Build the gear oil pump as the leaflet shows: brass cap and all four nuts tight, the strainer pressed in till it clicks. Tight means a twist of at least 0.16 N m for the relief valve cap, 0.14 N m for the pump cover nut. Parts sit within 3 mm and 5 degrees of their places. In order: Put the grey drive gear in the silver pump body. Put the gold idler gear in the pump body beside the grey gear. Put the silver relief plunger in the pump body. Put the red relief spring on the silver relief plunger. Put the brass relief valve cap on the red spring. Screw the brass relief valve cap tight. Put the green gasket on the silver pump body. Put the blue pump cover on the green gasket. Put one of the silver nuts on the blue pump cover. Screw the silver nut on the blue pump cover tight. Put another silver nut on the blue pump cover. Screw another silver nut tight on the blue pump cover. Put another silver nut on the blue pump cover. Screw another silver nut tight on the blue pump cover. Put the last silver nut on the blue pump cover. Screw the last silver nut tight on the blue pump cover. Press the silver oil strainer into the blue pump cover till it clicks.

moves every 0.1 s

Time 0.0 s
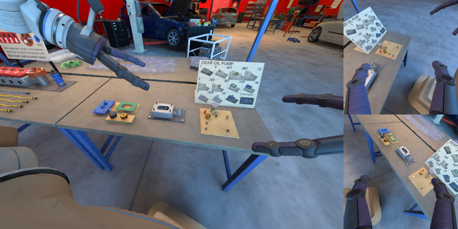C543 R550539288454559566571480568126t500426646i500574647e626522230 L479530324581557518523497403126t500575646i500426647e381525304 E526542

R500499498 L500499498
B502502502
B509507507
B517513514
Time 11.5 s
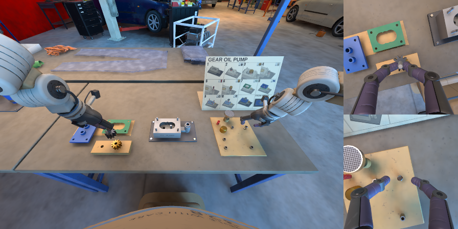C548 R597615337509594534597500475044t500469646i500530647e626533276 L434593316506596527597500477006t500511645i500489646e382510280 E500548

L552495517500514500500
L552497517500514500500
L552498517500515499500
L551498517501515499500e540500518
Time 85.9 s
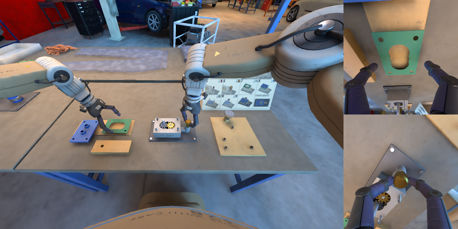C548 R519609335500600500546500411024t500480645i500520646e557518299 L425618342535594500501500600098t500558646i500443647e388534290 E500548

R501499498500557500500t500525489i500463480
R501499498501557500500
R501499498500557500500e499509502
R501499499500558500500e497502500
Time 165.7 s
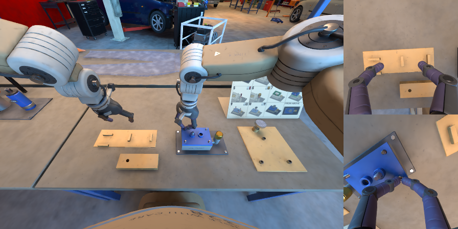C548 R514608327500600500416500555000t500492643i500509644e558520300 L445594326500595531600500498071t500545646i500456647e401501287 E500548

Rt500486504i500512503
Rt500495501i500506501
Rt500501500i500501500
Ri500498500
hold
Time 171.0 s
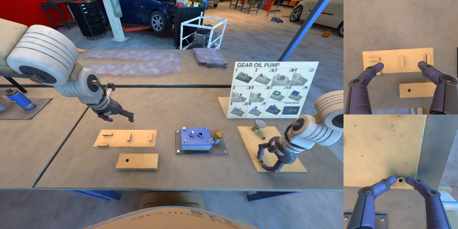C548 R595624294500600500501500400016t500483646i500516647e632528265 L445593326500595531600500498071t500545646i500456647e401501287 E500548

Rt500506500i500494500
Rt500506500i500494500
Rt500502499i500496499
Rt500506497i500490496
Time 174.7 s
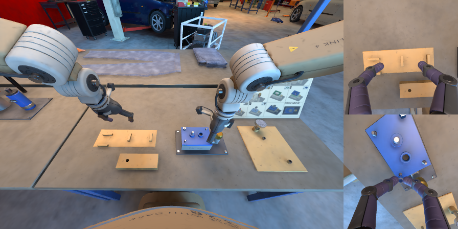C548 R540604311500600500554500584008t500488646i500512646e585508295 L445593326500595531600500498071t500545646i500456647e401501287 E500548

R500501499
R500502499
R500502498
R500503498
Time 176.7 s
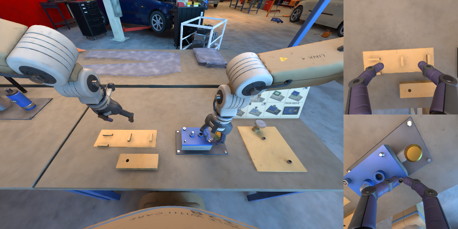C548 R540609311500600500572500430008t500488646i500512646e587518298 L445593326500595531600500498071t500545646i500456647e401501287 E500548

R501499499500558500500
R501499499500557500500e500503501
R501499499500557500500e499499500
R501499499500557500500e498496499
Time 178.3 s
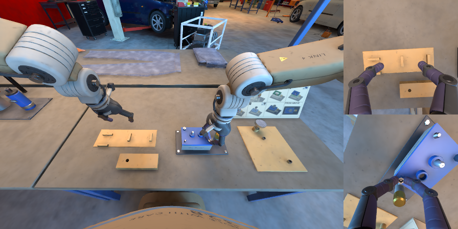C548 R540609311500600500450500587008t500488646i500512646e587517298 L445593326500595531600500498071t500545646i500456647e401501287 E500548

hold
hold
hold
Rt500505498i500491497
R501499499500499500500t500499500i500499500
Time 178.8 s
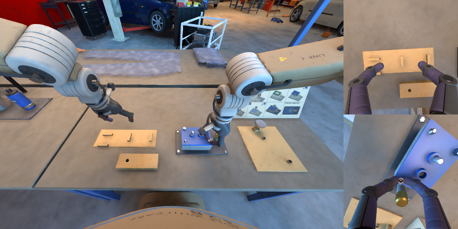C548 R540609311500600500453500588008t500488646i500513647e587517298 L445593326500595531600500498071t500545646i500456647e401501287 E500548

Rt500498500i500502500
R500499499500495500500t500496500i500504500
R500499499500474500500t500496500i500504500e497494499
R500499499500453500500
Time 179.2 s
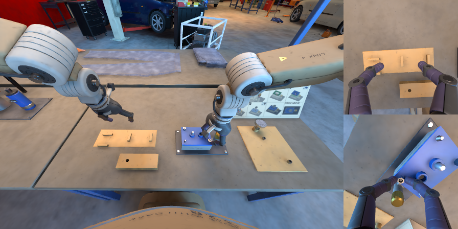C548 R540609311500600500431500572017t500483646i500516647e586516298 L445593326500595531600500498071t500545646i500456647e401501287 E500548

R501499498500444500500t500498500i500502500
R500499498500442500500
R500499499500441500500t500499500e496491498
R500498499500442500500
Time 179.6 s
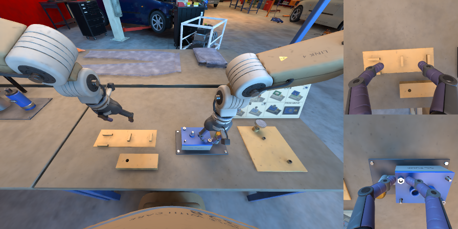C548 R540609311500600500400500505019t500482646i500518647e585513297 L445593326500595531600500498071t500545646i500456647e401501287 E500548

R500498499500442500500
R500499499500443500500
R501499499500442500500e495493498
R501499499500442500500
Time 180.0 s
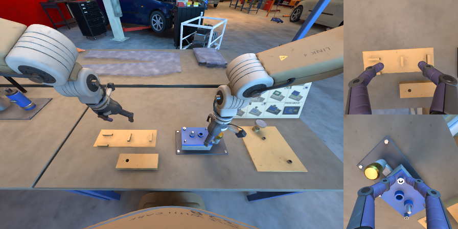C548 R540609311500600500442500419020t500482646i500518647e584510296 L445593326500595531600500498071t500545646i500456647e401501287 E500548

R500498499500442500500
R500499499500443500500
R500499499500443500500e494492498
R501499499500442500500
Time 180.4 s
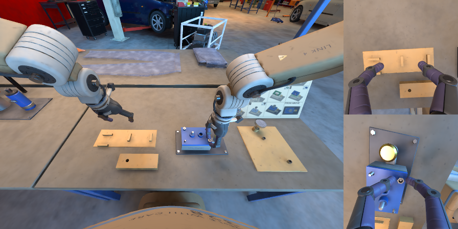C548 R540609311500600500514500401020t500482646i500518647e582507295 L445593326500595531600500498071t500545646i500456647e401501287 E500548

R501498499500441500500
R501498499500442500500e500500500
R500499499500442500500
R500499499500442500500
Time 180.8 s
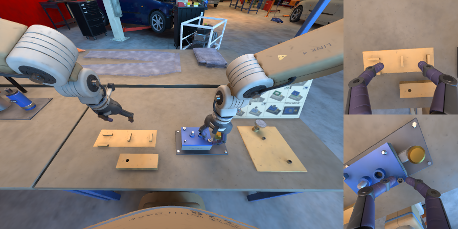C548 R540609311501600500591499458020t500482646i500518647e581506295 L445593326500595531600500498071t500545646i500456647e401501287 E500548

R500499499500442500500e501502501
R500499499500443500500
R500499499500443501500e502502501
R501498499500441500500
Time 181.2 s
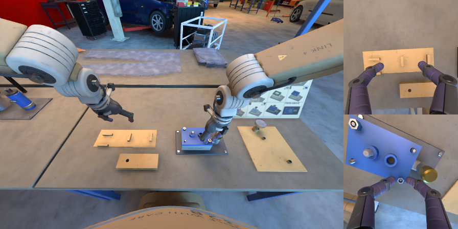C548 R540609311500600500590500543020t500482646i500518647e581506295 L445593326500595531600500498071t500545646i500456647e401501287 E500548

R501499499500442500500
R500499499500446500500
R500499499500466500500
hold
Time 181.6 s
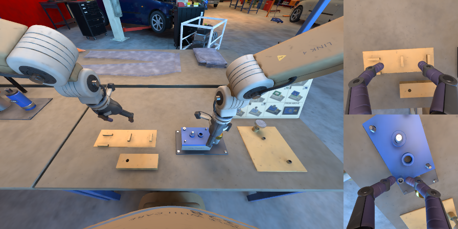C548 R540609311500600500549500587020t500482646i500518647e579504294 L445593326500595531600500498071t500545646i500456647e401501287 E500548

hold
hold
Rt500505500i500494500
R501498499500501500500
R501498499500502500500t500505500
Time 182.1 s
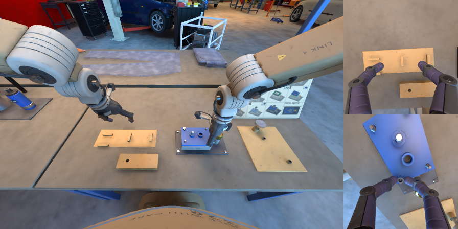C548 R540609311500600500548500587012t500485646i500513647e580504294 L445593326500595531600500498071t500545646i500456647e401501287 E500548

R500499499500502500500t500505500i500494500
R500499499500502500500t500502499i500498499
R500499499500505500500t500505498i500492497
R500499499501525500500t500509496i500486494
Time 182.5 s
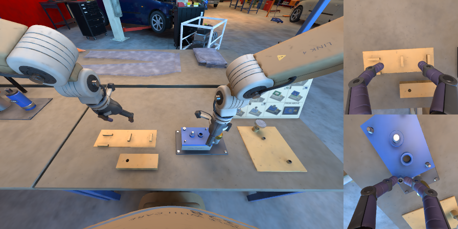C548 R540609311500600500557500582009t500486646i500512647e580504294 L445593326500595531600500498071t500545646i500456647e401501287 E500548

R500499499501547500500t500511495i500483492
R500499499500556501500t500511495
R500499499500557501500t500511495i500483492
R500498499500558500500
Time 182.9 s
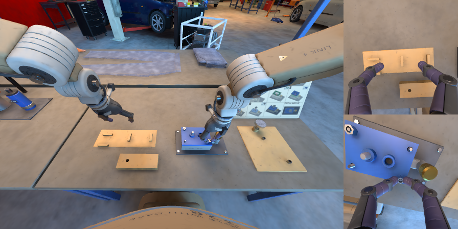C548 R540609311500600500599500513008t500487646i500511647e583508295 L445593326500595531600500498071t500545646i500456647e401501287 E500548

R500499499500558500500e502506502
R500499499500557500500
R500498499500558500500
R500499499500557500500
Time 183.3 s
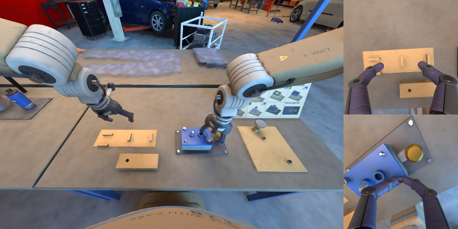C548 R540609311500600500573500432008t500487646i500511647e584511296 L445593326500595531600500498071t500545646i500456647e401501287 E500548

R501499499500558500500
R501498499500558499500
R500499499500558499500e500504502
R500499499501557500500
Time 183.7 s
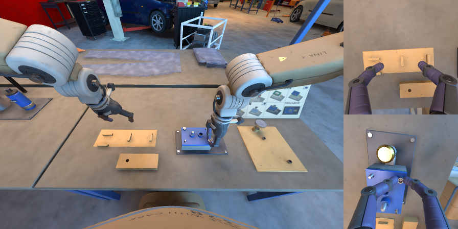C548 R540609311500600500495500400008t500487646i500512647e586514297 L445593326500595531600500498071t500545646i500456647e401501287 E500548

R501498499501558500500
R501499499500558500500
R501499499500557500500
R501499499500559500500e500502501
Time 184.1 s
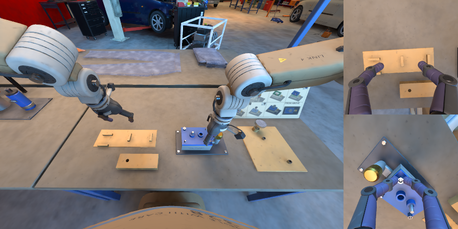C548 R540609311500600500420500440008t500487646i500512647e587518298 L445593326500595531600500498071t500545646i500456647e401501287 E500548

R501499499500558500500e497495499
R501498499500557500500
R501498499500558500500
R501499499500559501500e500500500
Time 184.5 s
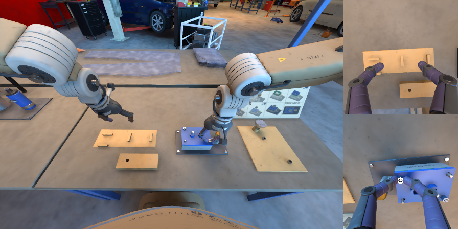C548 R540609311500600500403500524008t500487646i500512647e587518298 L445593326500595531600500498071t500545646i500456647e401501287 E500548

R501499499500557501500
R501499498500557500500e500503501
R501499499500553500500
R501498499500534500500
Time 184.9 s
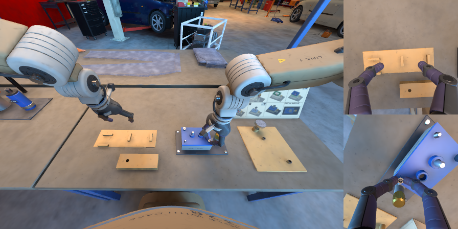C548 R540610311500600500449500586008t500487646i500512647e587519298 L445594326500595531600500498071t500545646i500456647e401501287 E500548

R501498498500513500500
hold
hold
R500499499500498500500t500508497i500487495
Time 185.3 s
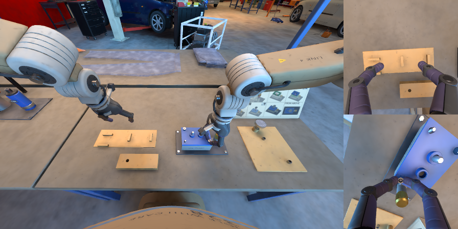C548 R540610311500600500454500589008t500487646i500512647e588519298 L445594326500595531600500498071t500545646i500456647e401501287 E500548

Rt500503499i500495498
R501498498500498500500t500499500i500501500
R501499498500494500500t500497500i500503500
R500499499500474500500t500495500i500504500
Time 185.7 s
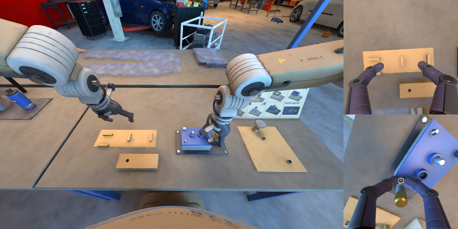C548 R540610311500600500445500584012t500485646i500514647e588519298 L445594326500595531600500498071t500545646i500456647e401501287 E500548

R500499499500453500500e496494499
R500499499500444500500t500498500i500503500
R500498499500442500500i500503500
R500499499500443500500e496491498
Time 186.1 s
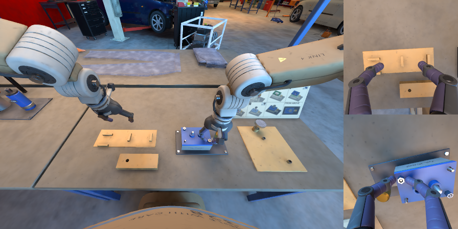C548 R540609311500600500401500516019t500482646i500517647e586516298 L445593326500595531600500498071t500545646i500456647e401501287 E500548

R500499499500442500500
R500498499500442500500
R500499499500442500500
R501499499500442500500t500499500e496492498
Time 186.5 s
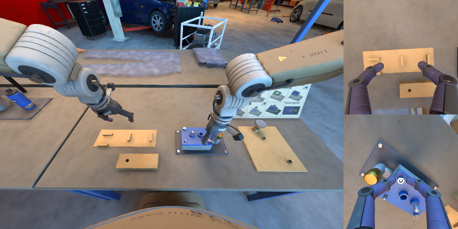C548 R540609311500600500425500434019t500482646i500518647e585513297 L445593326500595531600500498071t500545646i500456647e401501287 E500548

R501499499500441500500
R500499498500442500500
R500498498500442500500
R500498499500441500500e495492498
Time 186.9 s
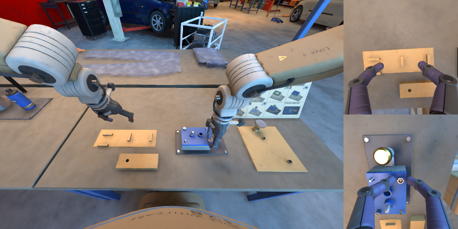C548 R540609311500600500504500400020t500481646i500518647e583509296 L445593326500595531600500498071t500545646i500456647e401501287 E500548

R501499499500443500500
R501499499501442500500
R500499499500441500500e494492497
R500499499500441500500e497497499
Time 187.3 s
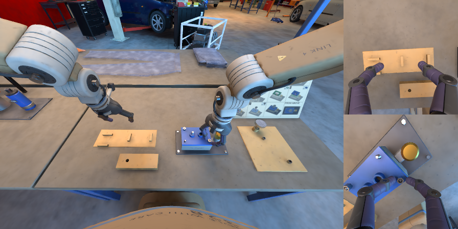C548 R540609311501600500580500439020t500481646i500518647e581506295 L445593326500595531600500498071t500545646i500456647e401501287 E500548

R500498499500442500500
R500499499500442500500
R501499499500442500500e502503501
R501498499500442500500
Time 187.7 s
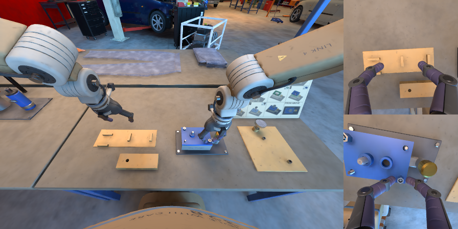C548 R540609311500600500597500522020t500481646i500518647e581505294 L445593326500595531600500498071t500545646i500456647e401501287 E500548

R500499499500441500500
R500499499500442500500e501503502
R501499499500446500500
R501499499500466500500
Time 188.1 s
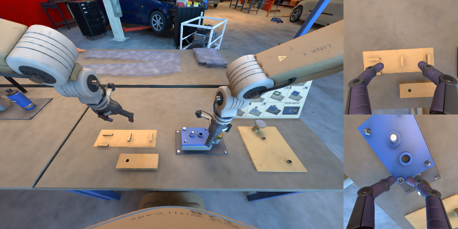C548 R540610311500600500551500586020t500481646i500518647e581506295 L445593326500595531600500498071t500545646i500456647e401501287 E500548

hold
hold
hold
Rt500505500i500495500
R500499499500501500500
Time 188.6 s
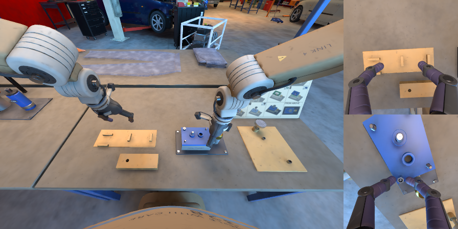C548 R540610311500600500547499588017t500483646i500517647e581506295 L445593326500595531600500498071t500545646i500456647e401501287 E500548

R500499499500502500500t500505500i500495500
R500499499500502500500t500505500i500495500
R500498499500502500500t500501500i500495500
R500499499500506500500t500502499i500497499
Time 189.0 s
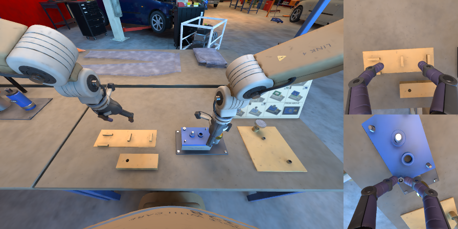C548 R540609311501600500551500586011t500486647i500513647e581506295 L445593326500595531600500498071t500545646i500456647e401501287 E500548

R500499499500525501500t500506497i500491496
R500499499500546501500t500510495i500486493
R501499499500556500500t500511495i500484492
R501499499500558500500i500484493
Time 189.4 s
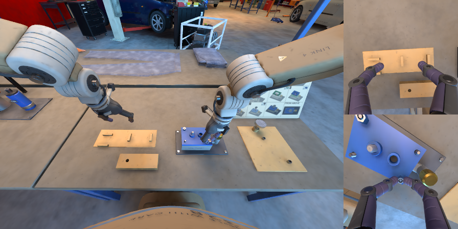C548 R540610311500600500594500535008t500487645i500512646e583508296 L445593326500595531600500498071t500545646i500456647e401501287 E500548

R501498499500558500500e502506502
R500498499500557499500
R500498499500559499500
R500498499501558500500
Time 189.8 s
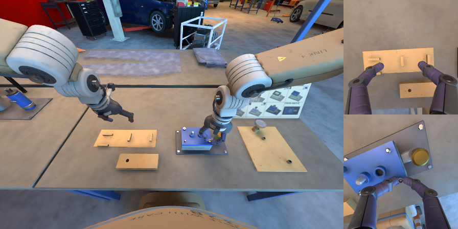C548 R540610311500600500587500450008t500487645i500512646e584512297 L445593326500595531600500498071t500545646i500456647e401501287 E500548

R501499499501558500500
R501498499500558500500e502507502
R500498499500557500500
R500498499500557500500
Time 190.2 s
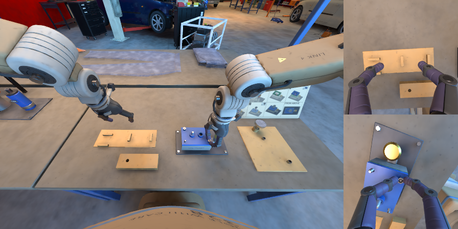C548 R540610311500600500517500402008t500487645i500512646e586515297 L445593326500595531600500498071t500545646i500456647e401501287 E500548

R501498499500557500500
R501498499500559500500e501505501
R501498499500558500500
R501498499500557500500e499499500
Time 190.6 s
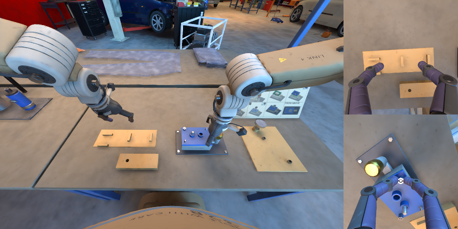C548 R540610311500600500435500424008t500487645i500512646e587518298 L445593326500595531600500498071t500545646i500456647e401501287 E500548

R500498499500558500500
R500498499500558500500e499503501
R501498499500558500500e498497499
R501498499501557500500e498496499
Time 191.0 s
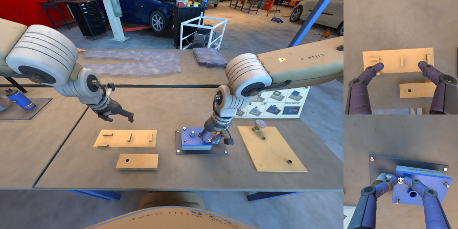C548 R540609311500600500400500502008t500488645i500512646e587517298 L445593326500595531600500498071t500545646i500456647e401501287 E500548

R501498499501558500500
R501498499500558500500e500503501
R501498499500558500500e497498500
R501498499500554500500
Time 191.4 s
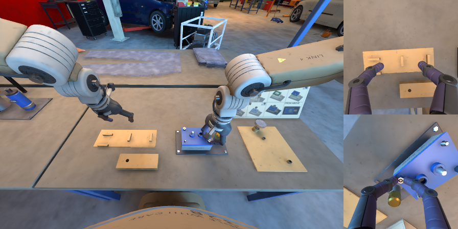C548 R540610311500600500429500571008t500487645i500512646e587517298 L445593326500595531600500498071t500545646i500456647e401501287 E500548

R501498499500533500500e500500500
R501498499500512500500
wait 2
Rt500508497i500488495
R501498499500499500500t500503499i500496498
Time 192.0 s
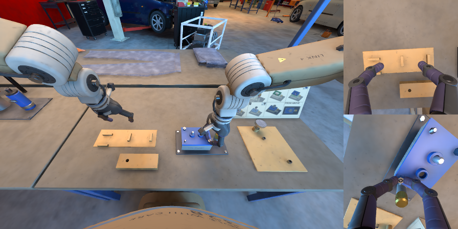C548 R540609311500600500453500588008t500487645i500512646e587517298 L445593326500595531600500498071t500545646i500456647e401501287 E500548

R501498499500498500500t500499500i500501500
R500498499500494500500t500497500i500503500
R500498499500474500500t500496500i500504500
R500499499500453500500
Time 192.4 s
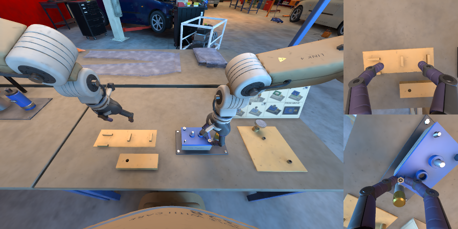C548 R540609311500600500445500583013t500485646i500514647e586516298 L445593326500595531600500498071t500545646i500456647e401501287 E500548

R500499498500444500500i500503500e497494499
R500498498500441500500t500499500
R500498499500440500500t500499500e496492498
R500499499500440500500
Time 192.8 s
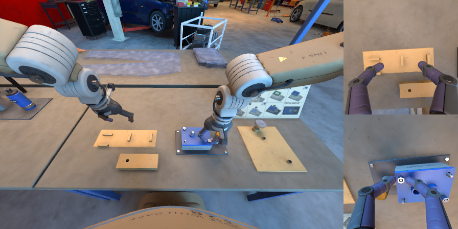C548 R540609311500600500400500502019t500482646i500517647e585513297 L445593326500595531600500498071t500545646i500456647e401501287 E500548

R500499499500442500500
R501498499500443500500e496492498
R501498499500443500500
R500499498500441500500
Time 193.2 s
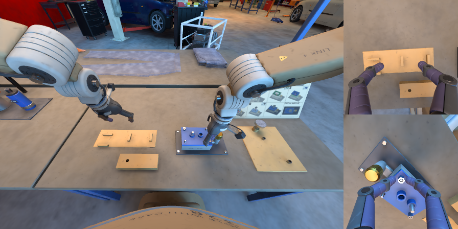C548 R540609311500600500427500432019t500482646i500518647e584510296 L445593326500595531600500498071t500545646i500456647e401501287 E500548

R500499499500441500500e494493498
R500498499500441500500
R500498499500442500500
R500499499500441500500e493494498
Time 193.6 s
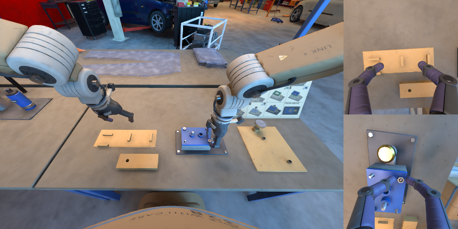C548 R540609311500600500518500402019t500482646i500518647e582507295 L445593326500595531600500498071t500545646i500456647e401501287 E500548

R501499499500441500500
R501498499500441500500e500500500
R500498499500442500500
R500498499500441500500e500501501
